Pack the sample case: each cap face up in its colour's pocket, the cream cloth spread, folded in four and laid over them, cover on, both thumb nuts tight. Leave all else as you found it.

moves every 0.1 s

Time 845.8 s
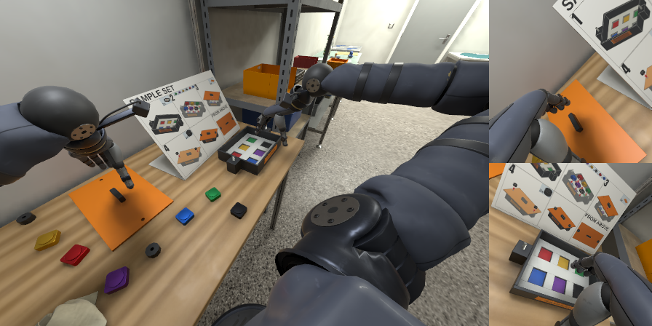C541 R522574372500600500428500570096t515488623i521606624m504606625r487607622l472604602e602519307 L420572325500600500572500430096t515512623i521394624m504394625r487393622l472396602e392542243 E454541

hold
E509501
E530503
E562507
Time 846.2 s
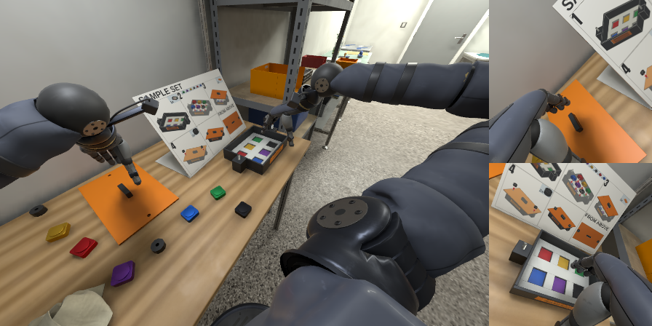C542 R531574371500600500433500574096t515488623i521606624m504606625r487607622l472604602e607519300 L426571330500600500567500426096t515512623i521394624m504394625r487393622l472396602e393542250 E458542

E595511
E623514
E641516
E647517
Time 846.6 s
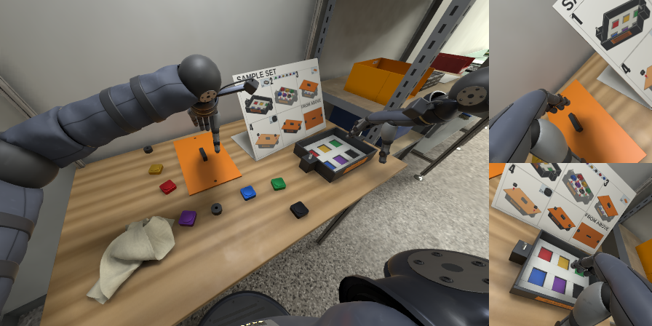C545 R597573337500600500478500598096t515488623i521606624m504606625r487607622l472604602e628518238 L486570354500600500521500402096t515512623i521394624m504394625r487393622l472396602e418541301 E488545

E640516
E622514
E593510
E557506
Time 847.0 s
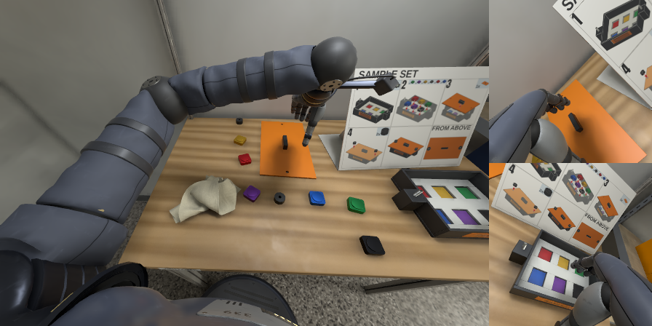C548 R635572282500600500525500597096t515488623i521606624m504606625r487607622l472604602e617516180 L543569347500600500475500403096t515512623i521394624m504394625r487393622l472396602e458540331 E514548

hold
hold
hold
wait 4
Ri499500500m500495500r500499500
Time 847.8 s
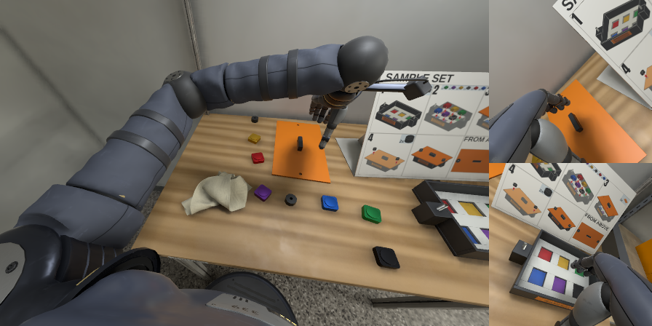C549 R639572269500600500534500594096t515488623i521606624m504606625r487607622l472604602e612516169 L554569343500600500466500406096t515512623i521394624m504394625r487393622l472396602e468540334 E520549

Ri497500500m500471496r500482501l500495503
Ri495500500m501447477r501452490l503467506
Ri495500500m502447460r502438461l507440489
Rm502469455r502456449l507443460
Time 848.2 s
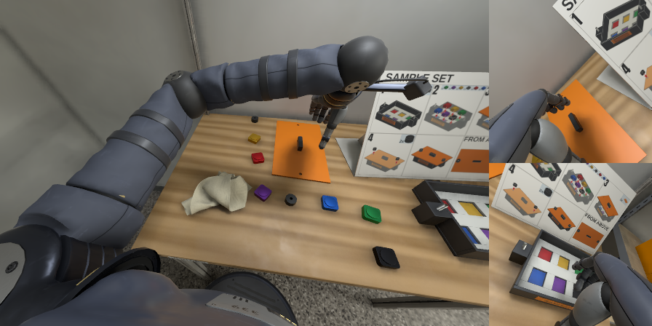C549 R639572269500600500534500594076t515488623i516605624m505554604r488557610l476569608e612516169 L554569343500600500466500406096t515512623i521394624m504394625r487393622l472396602e468540334 E520549

Rm501489471r501482461l502470455
Rm500499489r501498481l500496471
Rm500499497l501501489
Rr500500495l501500495
